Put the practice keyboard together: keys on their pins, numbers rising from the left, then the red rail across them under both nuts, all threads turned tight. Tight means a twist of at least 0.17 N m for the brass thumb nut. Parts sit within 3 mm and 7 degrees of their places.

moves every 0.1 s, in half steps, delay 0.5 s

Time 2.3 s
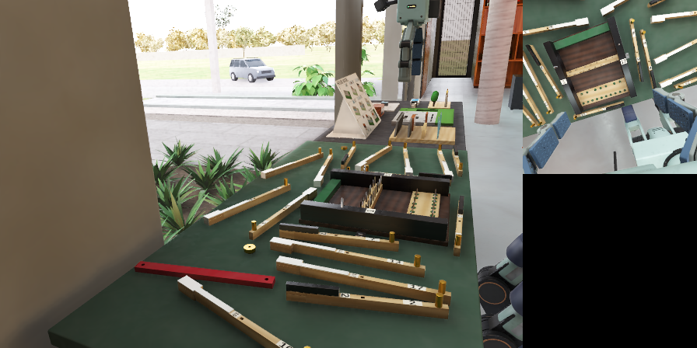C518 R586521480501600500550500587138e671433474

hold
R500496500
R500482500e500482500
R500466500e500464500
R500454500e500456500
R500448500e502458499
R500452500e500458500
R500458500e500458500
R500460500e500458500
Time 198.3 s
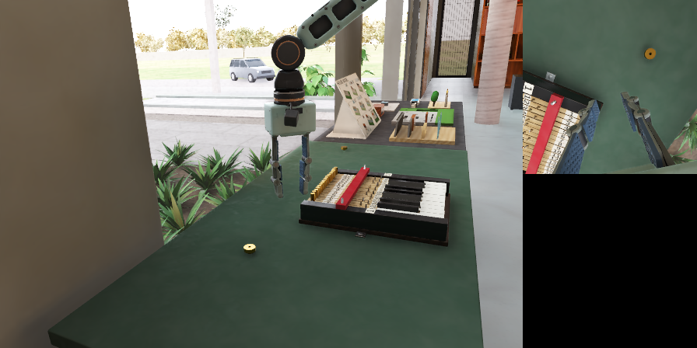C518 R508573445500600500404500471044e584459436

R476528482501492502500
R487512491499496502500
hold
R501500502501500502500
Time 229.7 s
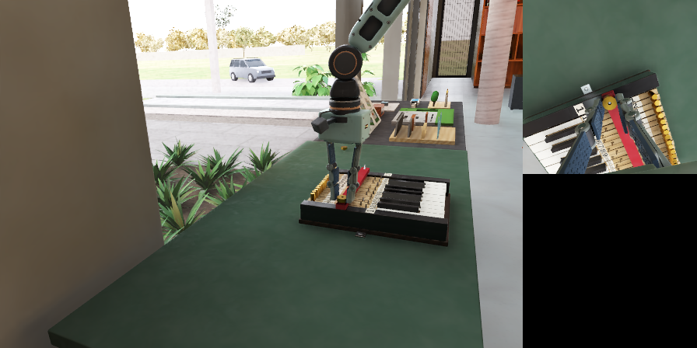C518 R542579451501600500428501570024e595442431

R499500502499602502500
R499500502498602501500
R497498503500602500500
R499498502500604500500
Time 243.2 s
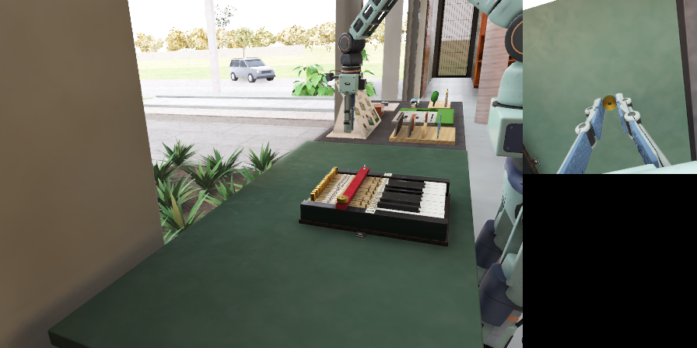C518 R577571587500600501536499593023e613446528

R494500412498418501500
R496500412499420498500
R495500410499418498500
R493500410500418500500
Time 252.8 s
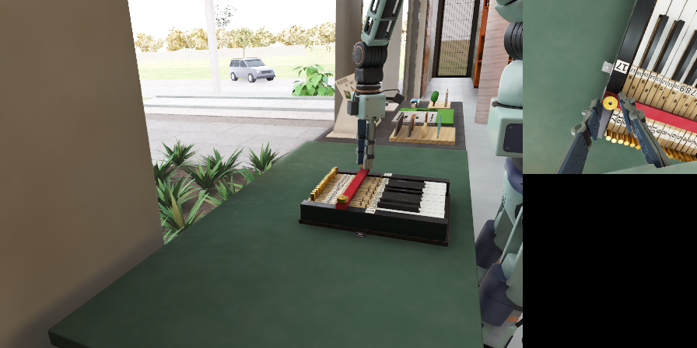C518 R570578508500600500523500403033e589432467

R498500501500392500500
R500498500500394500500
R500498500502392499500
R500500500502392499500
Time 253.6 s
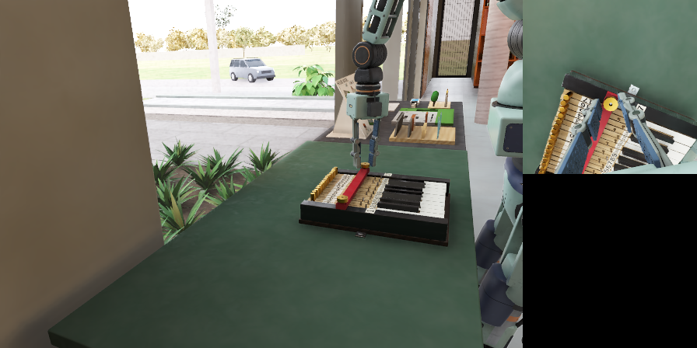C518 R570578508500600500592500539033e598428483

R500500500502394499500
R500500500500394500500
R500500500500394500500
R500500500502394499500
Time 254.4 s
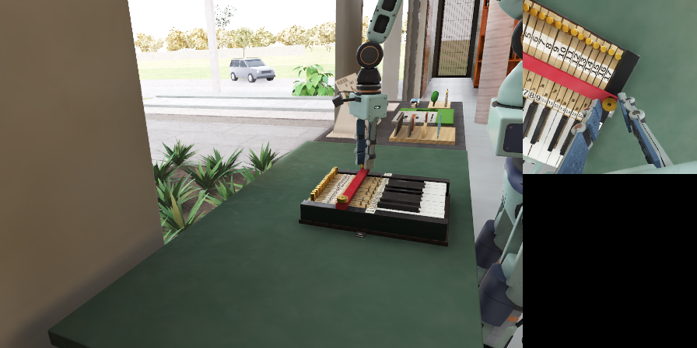C518 R570578508500600500464500593033e604428495

R500500500502394499500
R500500500500394500500
R502500499500398500500
R500500500500424500500
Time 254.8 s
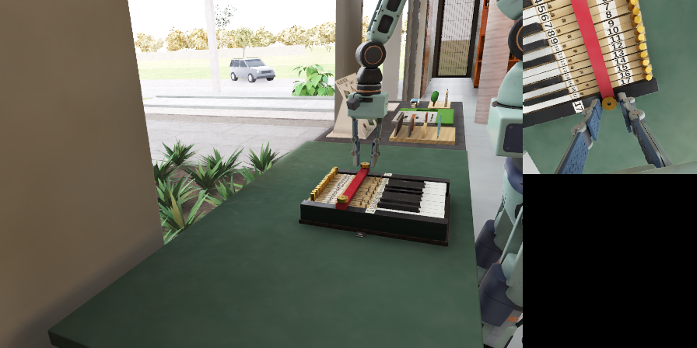C518 R570578508500600500407500537033e608429502

R502500499500452500500
R500500500500478500500
hold
hold
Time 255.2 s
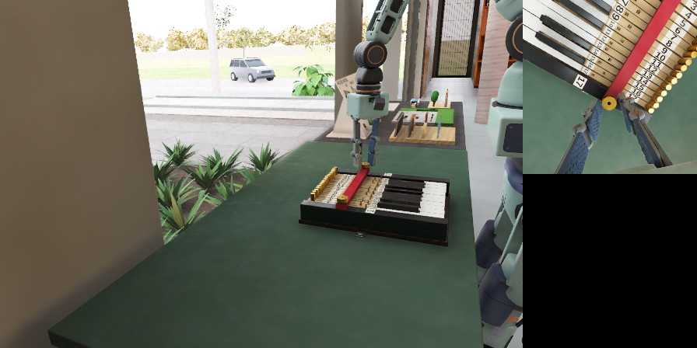C518 R570578508500600500409500458033e613431509

R500500500500500500467
hold
hold
hold
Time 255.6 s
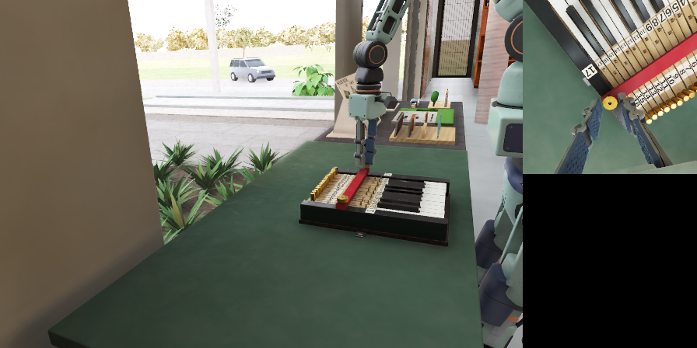C518 R570578508500600500427500432033e615432513

hold
hold
hold
hold
R500498500500544500500
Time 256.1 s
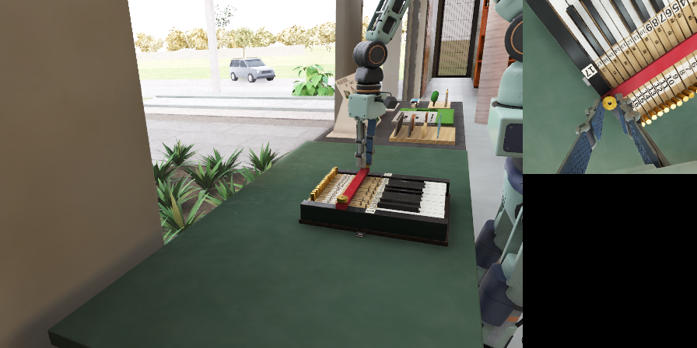C518 R570578508500600500427500432023e615432513

R500498500500588500500
R500498500500602500500
R500498500500602500500
R500498500498602501500
R498498501498602501500
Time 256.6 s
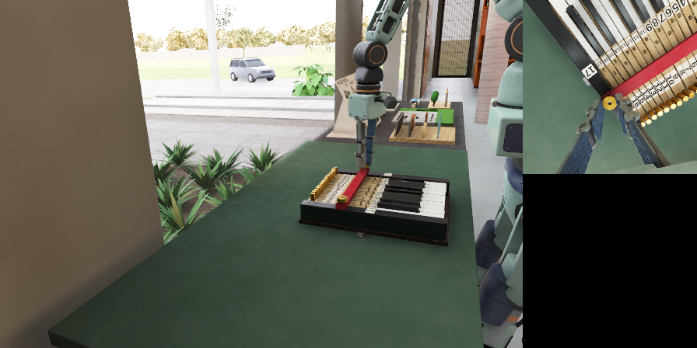C518 R570578508500600500427500432023e615432513

R498498499498602501500
R498498499500604500500
R498498501498602501500
R496498501498602501500
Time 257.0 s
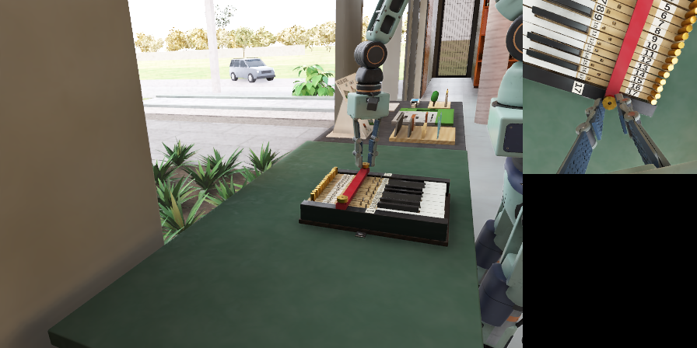C518 R570578508500600500400500497023e611430506

R496498501498602501500
R496498501498604501500
R496498501498602501500
R496498501498602501500
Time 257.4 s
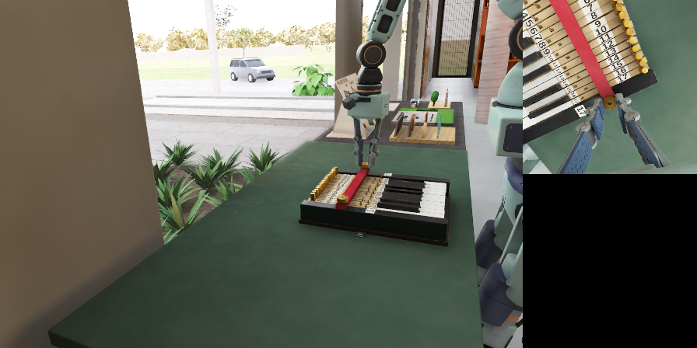C518 R570578508500600500427500569023e607428500

R497498503498604501500
R497498503498604501500
R497498503498602501500
R497498503501604502500
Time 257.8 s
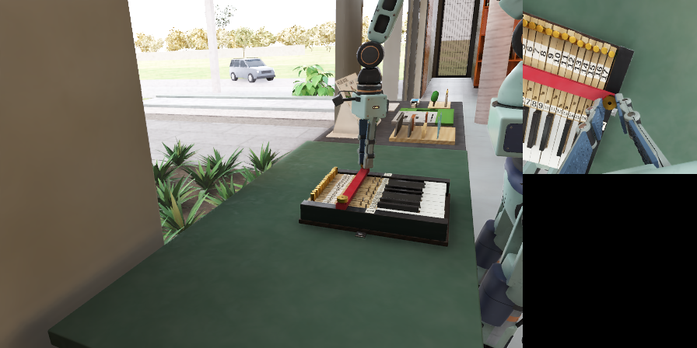C518 R570578508500600500497500600023e604428494

R497498503501602502500
R497498505501602502500
R497498505500602500500
R499498504500604500500
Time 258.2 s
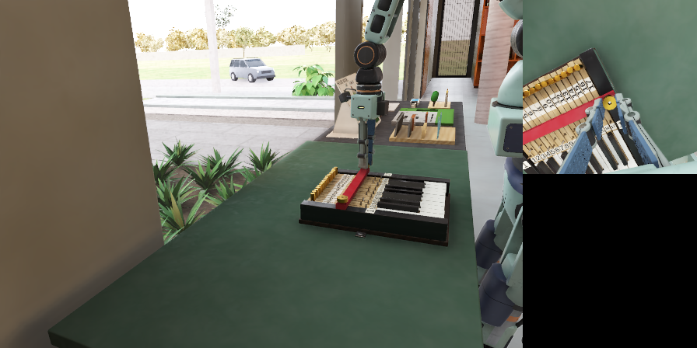C518 R570578508500600499568500573023e600428488

R499498504500604500500
R499498504500604500500
R501498504500602500500
R501498504500602500500
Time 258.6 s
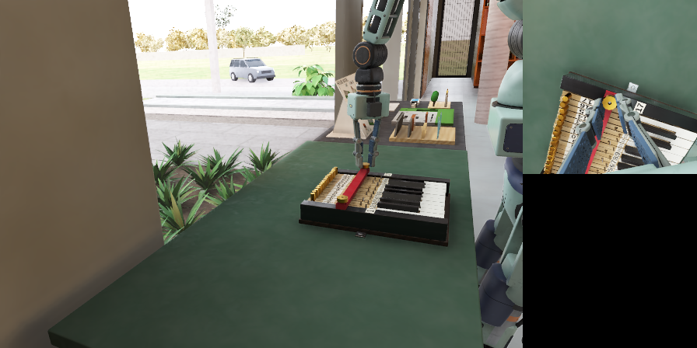C518 R570578508500600499600500504023e597428482

R501498504500604500500
R501498502500596500500
R501498502500558500500
R501498502500520500500
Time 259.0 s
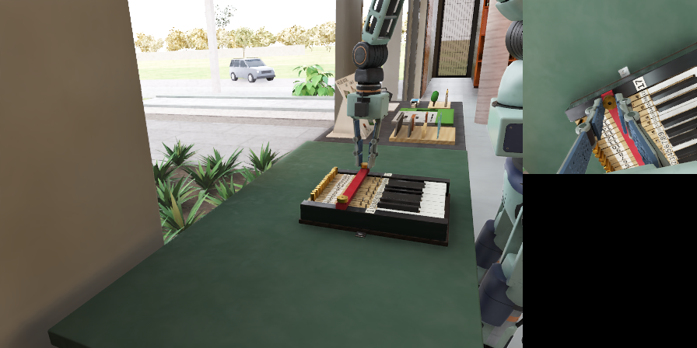C518 R570578508500600499573500431023e593430475

hold
hold
R502498501500496500510e498502494
R502498501500486500500e499500498
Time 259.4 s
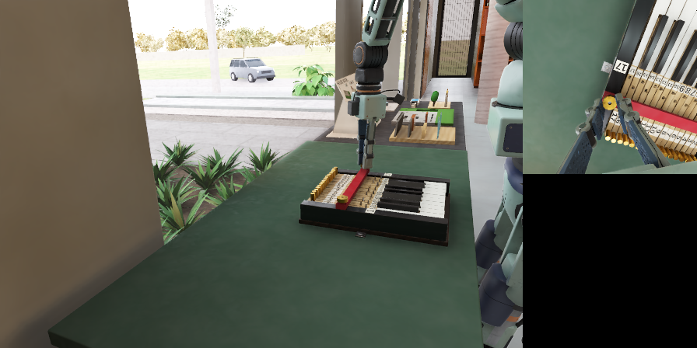C518 R570578508499600500505500400023e589432467

R502498501500448500500
R500500500499410498500
R500500500501394498500
R500500500502394499500
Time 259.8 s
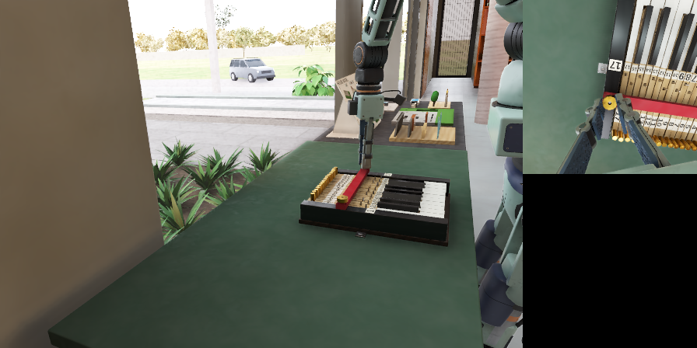C518 R570578508499600500496500400023e588433466

R502500499500392500500
R500500500500392500500
R500500500502394499500
R500500500502394499500
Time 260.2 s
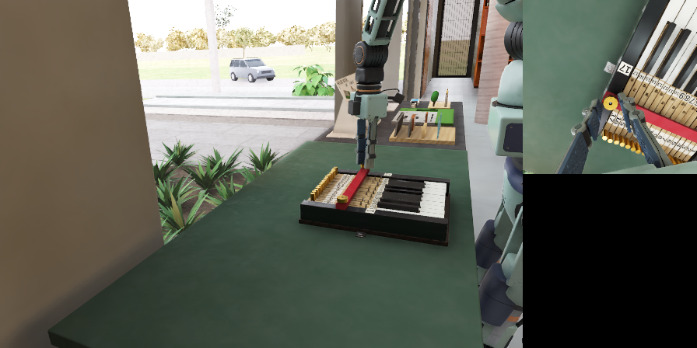C518 R570578508500600500533500406033e590432469

R500500500500394500500
R500500500500394500500
R500500500502394499500
R500498500502394499500
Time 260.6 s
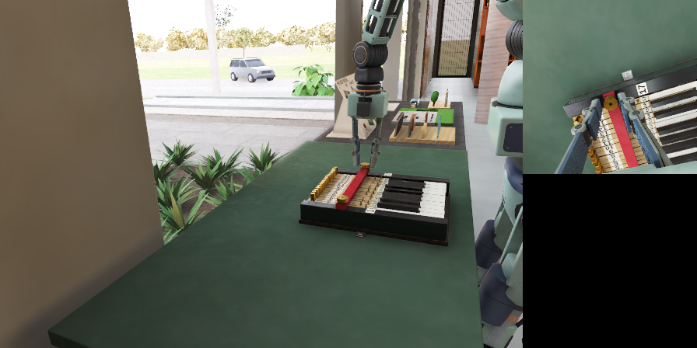C518 R570578508500600500591500460033e594429476

R500498500500394500500
R500500500500394500500
R500500500502394499500
R500500500502394499500
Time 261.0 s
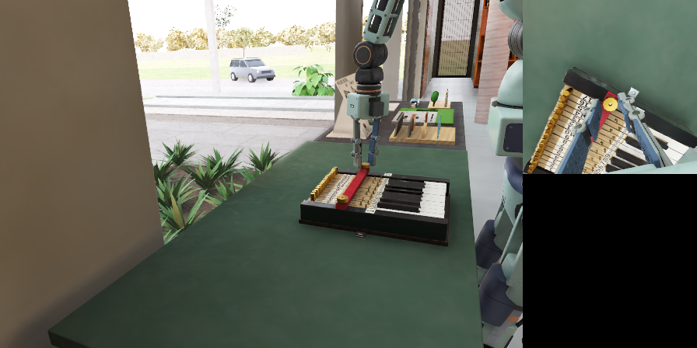C518 R570578508499600500592500539033e598428484

R500500500502394499500
R500500500502394499500
R500500500500394500500
R500500500500394500500
